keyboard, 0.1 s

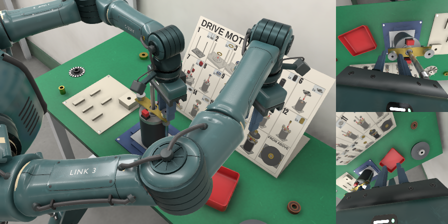R 178 541 489, -1 100 -1, 45 0 -89, 26. L -4 615 587, 0 100 0, -49 -1 87, 32. Base. Camera 1587, 0 73 69, 100 0 0

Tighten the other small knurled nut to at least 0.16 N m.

L> q12
